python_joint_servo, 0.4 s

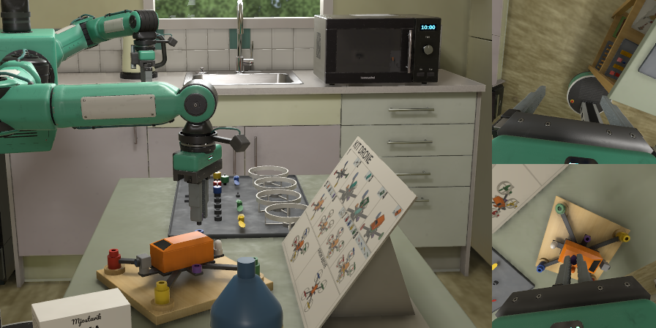R joints 84 98 -82 83 -89 92 21, 387 -763 933, -1 1 -100, -59 -81 0, 12. L joints 108 65 -90 130 106 -97 66, 417 276 1024, 0 0 -100, 0 -100 0, 110. Torso joints 563. Base. Camera 158 -2013 1341, 24 94 -24, 97 -25 -1
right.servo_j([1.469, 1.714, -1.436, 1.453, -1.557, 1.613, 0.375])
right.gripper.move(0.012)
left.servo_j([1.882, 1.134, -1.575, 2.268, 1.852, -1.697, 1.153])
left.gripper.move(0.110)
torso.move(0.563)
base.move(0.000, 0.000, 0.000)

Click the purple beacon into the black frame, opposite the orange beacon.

right.servo_j([1.420, 1.708, -1.495, 1.337, -1.537, 1.508, 0.264])
right.gripper.move(0.000)
left.servo_j([1.882, 1.134, -1.574, 2.268, 1.853, -1.698, 1.152])
